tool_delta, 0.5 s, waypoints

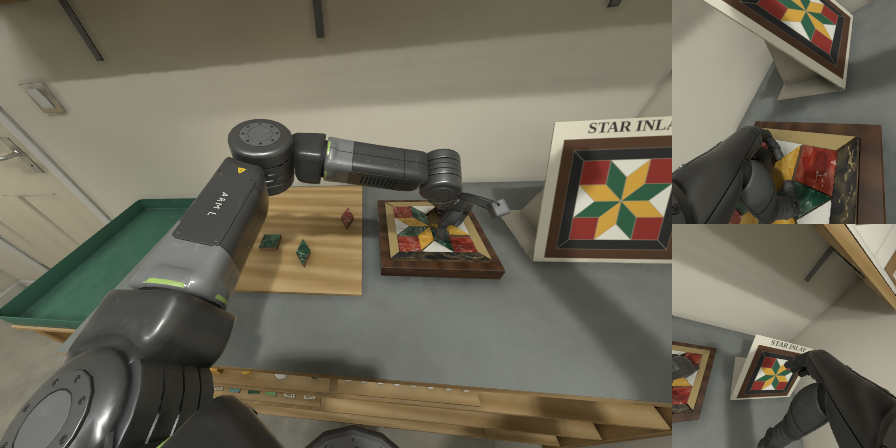R 407 62 278, 0 100 0, 58 0 81, 96, tips 15 -12 123, 21 106 124, 4 106 125, -13 107 122, -28 104 102. L 250 411 409, -3 100 1, -78 -2 -63, 18, tips 17 -23 107, 18 -68 108, 7 -45 62, -10 -42 56, -22 -42 51. Base. Head 36 35. Camera 1290, -6 66 75, 100 8 0

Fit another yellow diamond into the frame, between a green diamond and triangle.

R500500500500500500500 L499500502502504500503t500503500i500499500m500500500r500500500l500500500 B500500500
